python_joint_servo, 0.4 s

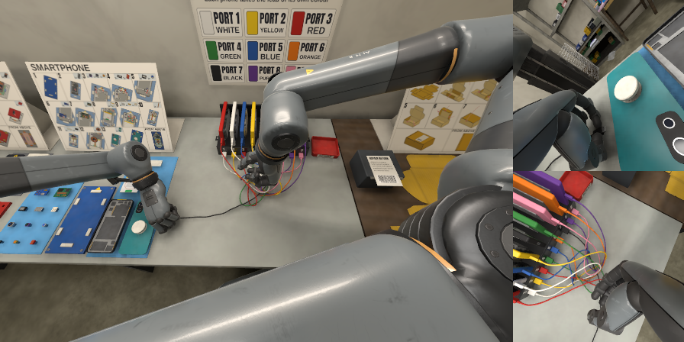R joints 92 80 -92 135 -93 62 15, 392 -82 162, 43 62 -65, -28 -59 -76, 16, tips 17 31 123, 25 63 125, 6 62 125, -13 40 66. L joints 80 59 -115 90 -46 74 19, 391 168 0, -5 -24 -97, 100 2 -5, 0, tips 17 -35 107, 25 -58 108, 6 -44 70, -13 -40 62. Torso joints 636. Base. Head -17 56. Camera 117 -21 578, 53 -17 -83, -30 -95 0
right.servo_j([1.601, 1.392, -1.613, 2.353, -1.615, 1.076, 0.258])
right.gripper.move(0.016)
right.move_thumb(0.017, 0.031, 0.123)
right.move_index(0.025, 0.063, 0.125)
right.move_middle(0.006, 0.062, 0.125)
right.move_ring(-0.013, 0.040, 0.066)
left.servo_j([1.397, 1.030, -2.010, 1.562, -0.808, 1.286, 0.339])
left.gripper.move(0.000)
left.move_thumb(0.017, -0.035, 0.107)
left.move_index(0.025, -0.058, 0.108)
left.move_middle(0.006, -0.044, 0.070)
left.move_ring(-0.013, -0.040, 0.062)
torso.move(0.636)
base.move(0.000, 0.000, 0.000)
head.move(-0.304, 0.984)

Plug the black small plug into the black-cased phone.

right.servo_j([1.601, 1.391, -1.613, 2.352, -1.615, 1.076, 0.258])
right.move_thumb(0.017, 0.030, 0.124)
left.servo_j([1.400, 1.036, -2.009, 1.567, -0.809, 1.287, 0.339])
left.move_thumb(0.018, -0.043, 0.103)
left.move_index(0.024, -0.048, 0.103)
left.move_middle(0.006, -0.044, 0.066)
left.move_ring(-0.013, -0.041, 0.058)
